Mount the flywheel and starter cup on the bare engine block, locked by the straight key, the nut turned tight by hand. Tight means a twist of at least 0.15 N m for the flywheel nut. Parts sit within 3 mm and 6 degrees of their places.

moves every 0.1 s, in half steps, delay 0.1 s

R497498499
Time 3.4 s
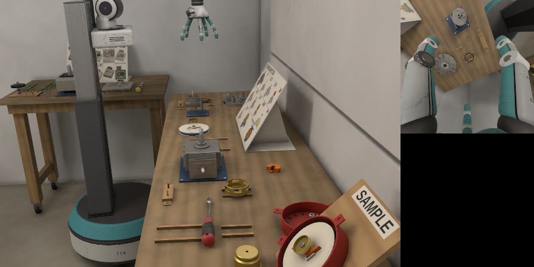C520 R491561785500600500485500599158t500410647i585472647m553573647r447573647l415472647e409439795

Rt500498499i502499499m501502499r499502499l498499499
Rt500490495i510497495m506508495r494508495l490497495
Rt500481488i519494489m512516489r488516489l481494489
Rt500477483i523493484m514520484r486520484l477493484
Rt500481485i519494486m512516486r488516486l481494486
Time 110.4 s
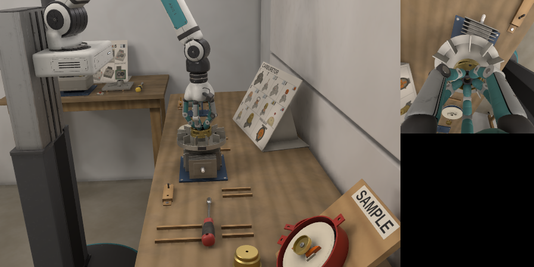C520 R490612586501600499418501557021t500481645i518495644m511515645r489514644l482495645e438463605

hold
Ri498500499r500499500
R498500501l503500499
R498502501t500502499
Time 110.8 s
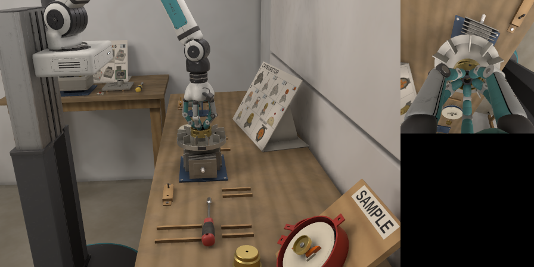C520 R490612586501600499418501557021t500480645i518495644m511515645r489514644l482494644e438463605

R497504499m499499499
R497506499
hold
R498500501t500502498l503501500
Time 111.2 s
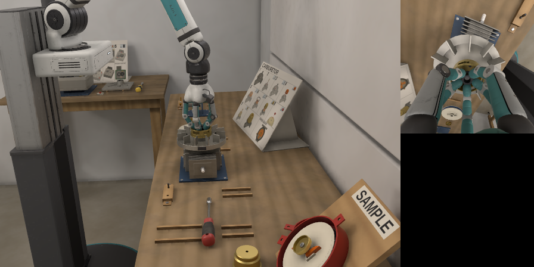C520 R490614586501600499418501557021t500481645i518495644m511515644r489514644l483494644e438464604

Rm499498499
Rt500503498r501499499
hold
hold
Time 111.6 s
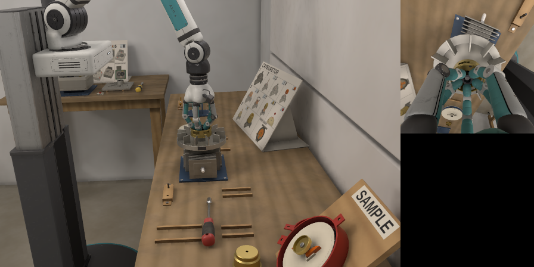C520 R490614587501600499418501557020t500482644i518495644m511514644r489514644l483495646e438464605

Rt500502500l503500498
hold
Rt500496501i502499500m501502500r499502500l498499499
Rt500495502i504499501m502504501r498502501l495499500
Rt500495501i505499501m503505501r498503501l494498501
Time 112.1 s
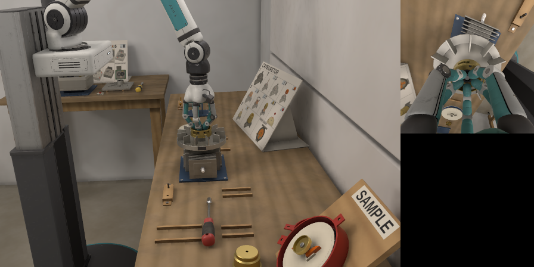C520 R490614587501600499418501557021t500480644i518494644m511515644r489515643l483494644e438464605

Rt500495502i505498502m504505502r497504502l494498502
Ri505498502m503504502r497504502l495498502
R497492499t500497502m503503502r497504503l496499502
R497488499i503499501r498503501
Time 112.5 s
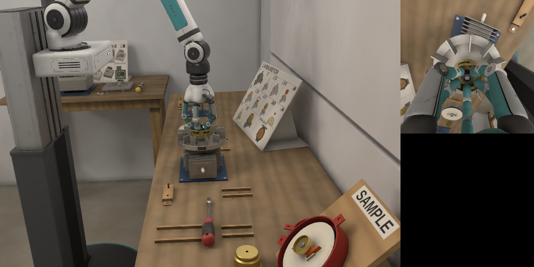C520 R490613587501600499418501557031t500476646i522493646m514519646r486518645l478493645e438464605

Rt500499500r499502501
hold
Rt500499500m500501500
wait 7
R498504501t500502500i499500500m499499500r501499500l502500500
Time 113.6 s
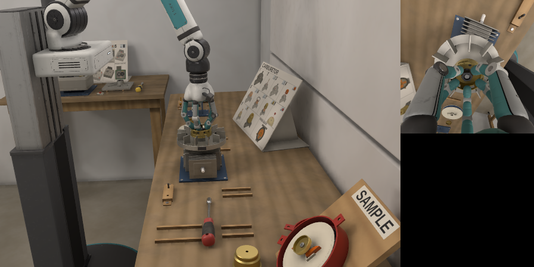C520 R490612586501600499418501557036t500474647i524492646m515521647r485521647l476492647e438463605

R500508500500502500500t500505500i496501500m497496500r503496500l505501500
R500508500500518500500t500509500i493503500m495493500r505493500l508503500
R497506499500542500500t500511500i490503500m494491500r506492500l509503500
R497502499502568499500i490503500m494491500r506492500l505502500
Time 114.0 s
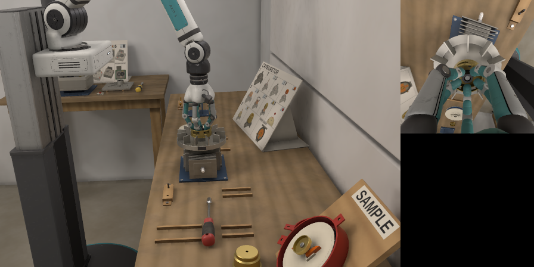C520 R490614586500600499428501569021t500482647i519494647m511515647r489515647l482495647e439465604

R497500499502590499500t500500499i495501500m497495500r500499500l500500499
R496502500500600500500t500508495i492503495m494492494r505491494l510502494
R498502501500602500500t500517490i481507486m486483485r512481485l523506486
R500500500500602500500t500524485i472511478m481476476r519473476l533509477
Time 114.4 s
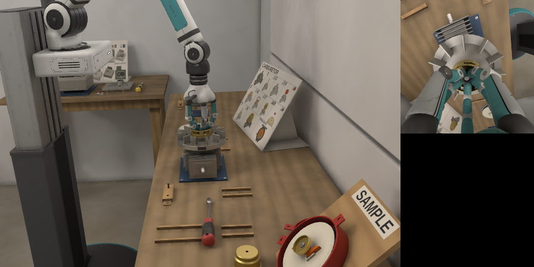C520 R490613587501600500501500600011t500487645i512495645m509510645r493512645l486496645e439465604

R499500498500602500500i475509480m482477478r517474478
R497504499502602499500t500518488i475508481r516477480l528508479
R497504499502600499500t500519487i475509479m482478478r516476478l529509478
R497504499500600500500i474509478m482477477r516475477l530509477
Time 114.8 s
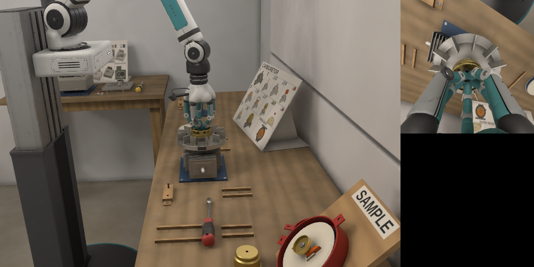C520 R490613587501600500563500578010t500488645i513496645m509510645r493512645l486496645e438464604

R497504499500602500500
R497504499502602499500
R497504499502602499500
R497504499500602500500
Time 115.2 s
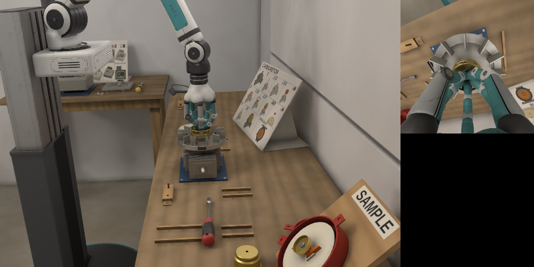C520 R490613586500600500599500512010t500488645i513495645m509510645r493512645l486496645e439464604

R496504500500602500500
R496504500502602499500
R496504500502602499500
R496504502502600499500
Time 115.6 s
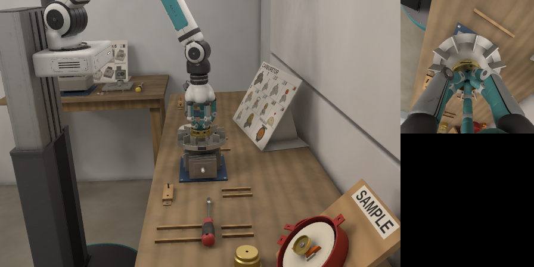C520 R490613586500600500579500439010t500488645i513496645m509510645r493512645l486496645e439464604

R496504502500600500500
R496504502500602500500
R498504501501602497500
R498504501501602497500
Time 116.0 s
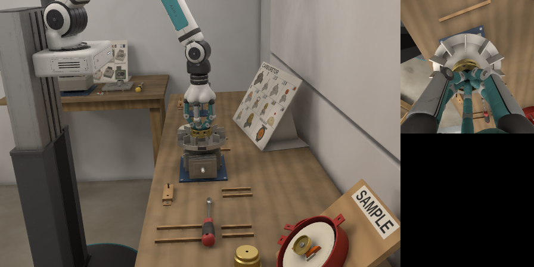C520 R490614586500600500515500401010t500488645i513496645m509510645r493512645l486496645e439464604

R498504501500602500500
R498504501500602500500
R498504501499602498500
R498504501499602498500
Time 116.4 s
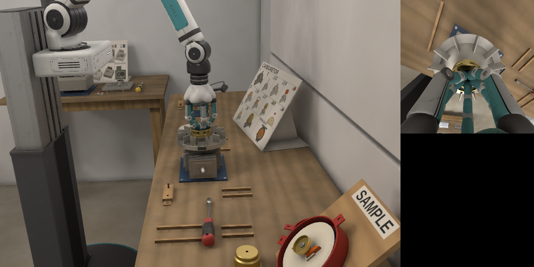C520 R490614586500600500442500419010t500488644i513496645m509510645r493512645l486496645e439465604

R498504501499600498500
R498504501499600498500
R498504501499598498500
R498504501500590500500
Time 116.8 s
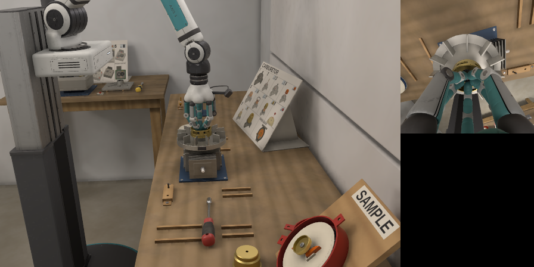C520 R490614586500600500402500481010t500488645i513495645m509510645r493512645l486496645e439465604

R498504501500566500500
R498504501499532498500
hold
R500504500500502500500
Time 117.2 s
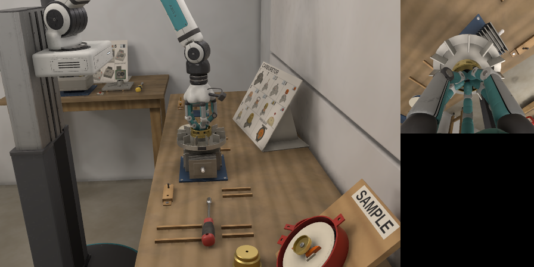C520 R490614586500600500401501511010t500488645i513495645m509510645r493512645l486496645e439464604

hold
hold
R498498501t500518488i475508481m483478479r515476479l528508479
R498492501500494500500t500510494i485505490m489487489r509485489l518505489
R498490501500466500500t500499500i498501499m497499498r500497498l503500498
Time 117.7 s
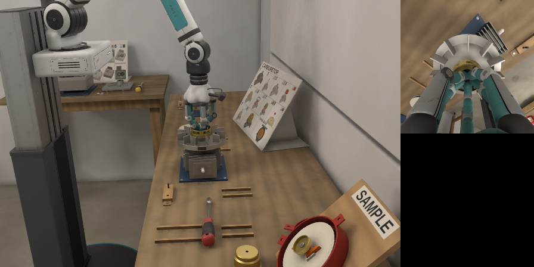C520 R490614586500600500401500511010t500488645i513495645m509510645r493512645l486496645e438464604

R498488501499434498500t500494502i504499502m501505501r496502501l497498501
R500490500499412498500t500493502i505499502m502505501r496503501l496498501
R497494499500402500500t500495502m503505502r497504502
R497500499500398500500m502502501
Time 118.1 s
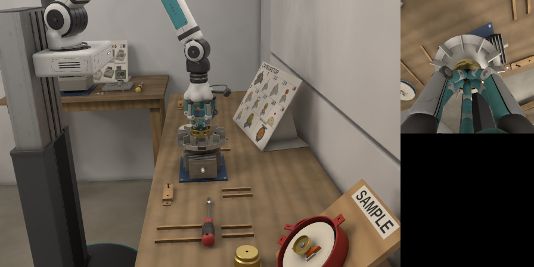C520 R490612587500600500413500451019t500482647i516495646m510514646r490514646l483494646e438463605

R497500499500396500500i501500500
R498498501500396500500
R498498501500398500500
R497498499498398501500
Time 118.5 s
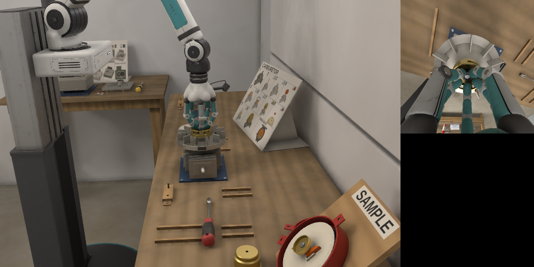C520 R490612587500600500473500404021t500482647i517495646m511515646r489515647l482494646e438463605

R497500499498396501500
R498500501500396500500
R497498499500398500500
R497498499500398500500
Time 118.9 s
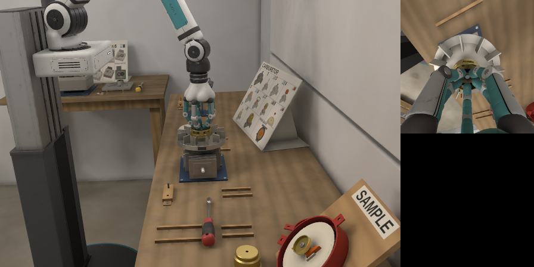C520 R490612587500600500541499409021t500482647i517495646m511515646r489515647l482494646e438463605

R497498499500396500500
R498498501500396500500
R498498501500398500500
R497498499498398501500
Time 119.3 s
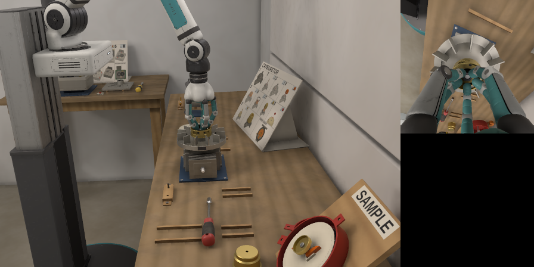C520 R490612587501600500593499464021t500482647i517495646m511515646r489515647l482494646e438463605

R499500498498396501500
R500500500500396500500
R498498501500396500500
R497498499500396500500
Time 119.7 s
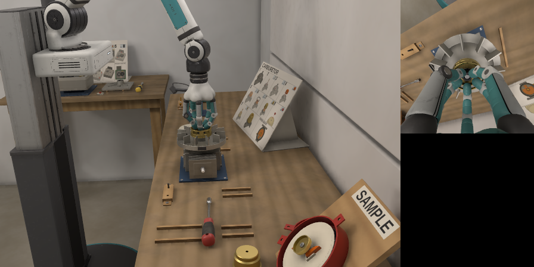C520 R490612587501600500591500541021t500482647i517495646m511515646r489515647l482494646e438463605

R497498499500398500500
R497498499498398501500
R498498501498396501500
R498498501500396500500
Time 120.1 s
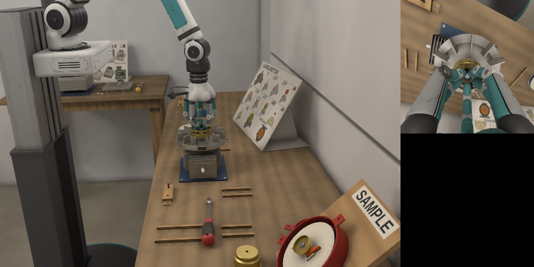C520 R490612586500600499536500593021t500482647i517495646m511515646r489515647l482494646e438463605

R497498499500398500500
R497498499500398500500
R498500501500396500500
R498500501500402500500
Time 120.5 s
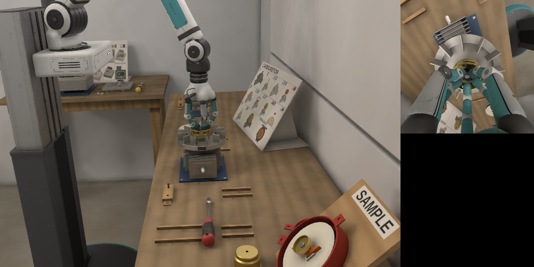C520 R490612586500600500459500591021t500482647i517495646m511515646r489515647l482494646e438464605

R497498499500414500500
R497498499500440500500
hold
hold
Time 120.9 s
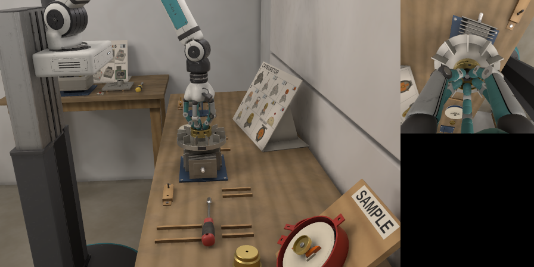C520 R490612586500600500418500557021t500482647i517495646m511515646r489515647l482494646e438464605

R498500501500500500500t500501500
R498504501t500504500i497501500m498497500r502497500l503501500
R497508499499504498500t500506500i496501500m497496500r503496500l504502500
R499508498499520498500t500506500i495501500r503496500l505502500
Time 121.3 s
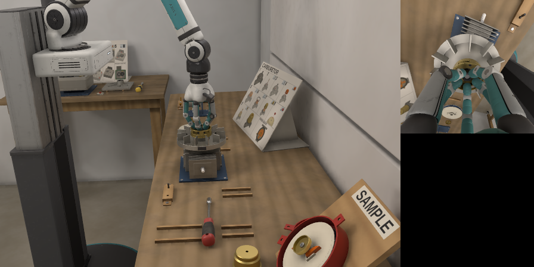C520 R490613587500600500418500557018t500484647i516495647m510514647r490514647l483494647e438464604

R497506499500542500500i500499500r503496500l505502500
R496508502500568500500t500505497i494502496m496494496r504494496l506502496
R496508502502590499500t500505496i492502495m495493495r505493494l507502495
R497508499503600501500t500505497i491503496m494493496r505492495l508502496
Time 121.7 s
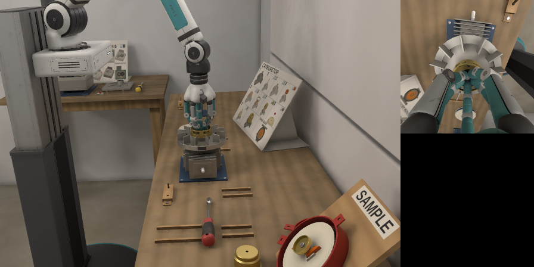C520 R490613587501600499445501584010t500488646i514495646m509511646r493511646l487496646e439464604

R497508499501602502500t500507497i490504496m494493496r505492496l509502496
R497508499500604500500i489504495m493491495r506491495l510503495
R496508500500604500500t500508496i488504494m492490494r507490494l511503494
R496508500502602499500t500509495i487505493m492490493r507489493l512503493
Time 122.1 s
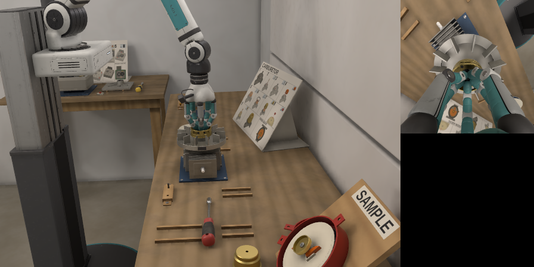C520 R490613586500600499519501598009t500488646i513495646m508510646r493511646l487497646e439464604

R498508501502602499500t500510494i486505492m491489492r508488492l514504492
R498508501500602500500t500511494i485506491m491488491r509487491l515504491
R498508501500602500500t500512493i484506490m490487490r510486490l516505490
R498508501500604500500i482506489m489486489r510485489l517505489
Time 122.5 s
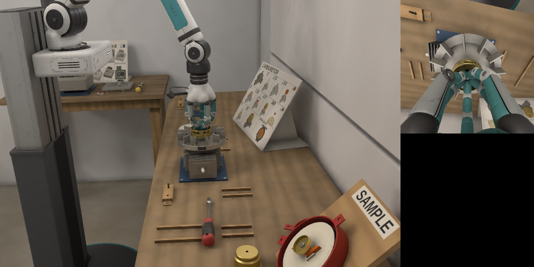C520 R490613586500600500587500549009t500488647i513495646m508510646r493510647l487496646e439464604

R498508501500604500500t500513492m489485488r511484488l518505488
R498508501502602499500i481507488
R498508501501602497500i482507489m489485489l518505489
R498508501499602498500r511485489
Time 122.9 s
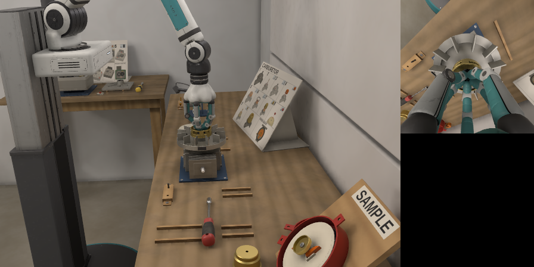C520 R490613586500600500599500484009t500488646i513495646m508510646r493510647l487496646e439464604

R498508501500602500500i482506489
R498508501502604499500
R498508501502604499500
R498508501500602500500
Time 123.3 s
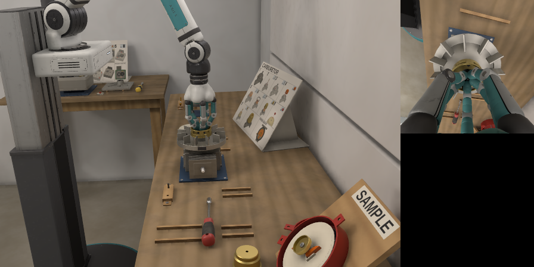C520 R490613586500600500551500414009t500488646i513495646m508510646r493510647l487496647e439464604

R498508501500602500500t500512493i483506490m490486490r510486489l517505490
R498508501500602500500
R498508501502602499500
R498508501502602499500l516505490
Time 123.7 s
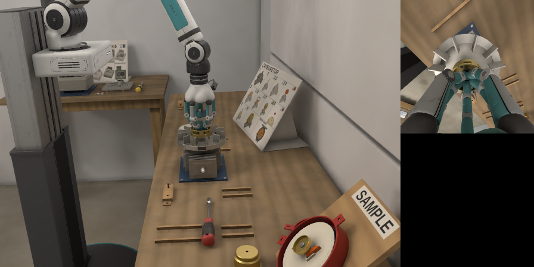C520 R490613586500600500487500401009t500488646i513495646m508510647r492510647l487496647e439464604

R498508501500604500500
R498508501500604500500
R498508501500602500500i484506490m490487490r510487490
R498508501500602500500
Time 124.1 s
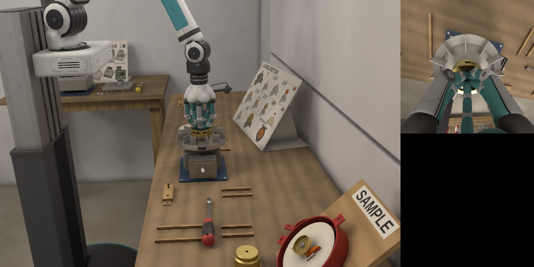C520 R490613586500600500421500438009t500488646i513495646m508510647r493511647l487496647e439465604

R498508501500598500500
R497508499499590498500
R497508499501568497500
R497508499502534499500
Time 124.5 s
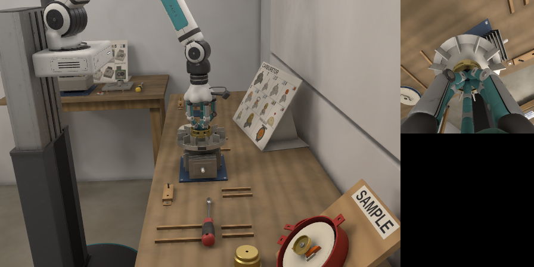C520 R490613587500600499400500502009t500488646i513495646m508510647r493511647l487496647e439464604

hold
hold
R498502501
R498496501500496500500t500508495i488504493m493491493r507490493l512503493
R498494501500468500500t500500498i496502497m498498497r502497497l504500497
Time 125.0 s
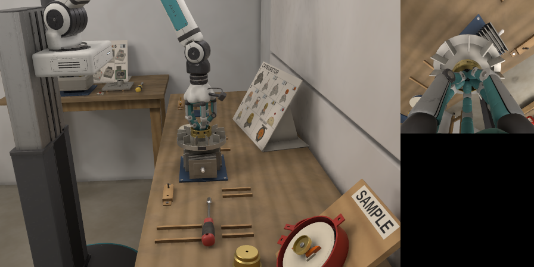C520 R490613586500600500401500510009t500488646i513495646m508510647r493511647l487496647e439464604

R497492499500436500500t500494500i503499500m502503500r498503500l497498500
R497492499500414500500t500493500i504499500m503504500r497504500l496498500
R498496501500402500500t500494501r496505501l495499501
R498500501500396500500t500498501r498503501
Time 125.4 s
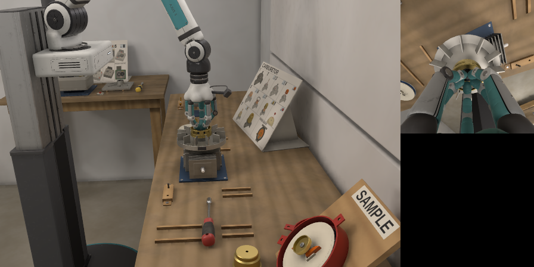C520 R490612587500600500413500451018t500482646i516495646m510514646r490513646l484495646e438464605

R497500499500396500500l499500500
R497498499500398500500
R497498499500398500500
R498498501500396500500
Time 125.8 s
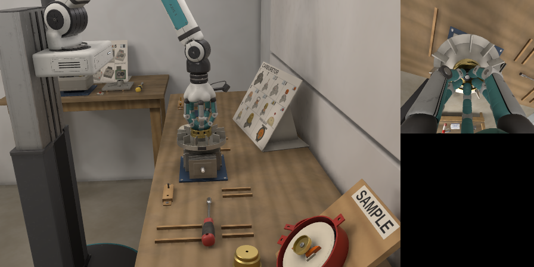C520 R490613586500600499463500407020t500482647i517494646m510515646r489515647l483495646e438464605

R498498501500396500500
R497498499500396500500
R497500499500396500500
R497500499500398500500
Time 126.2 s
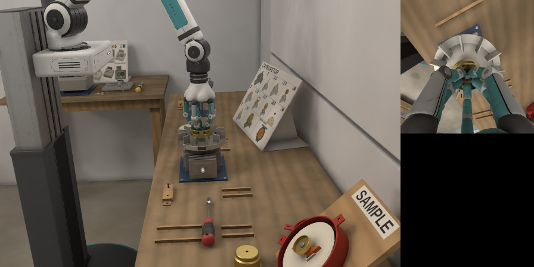C520 R490612586500600500541499409020t500482647i517494646m510515646r489515647l483495646e438464605

R498498501500398500500
R498498501500396500500
R497498499500396500500
R497500499500398500500
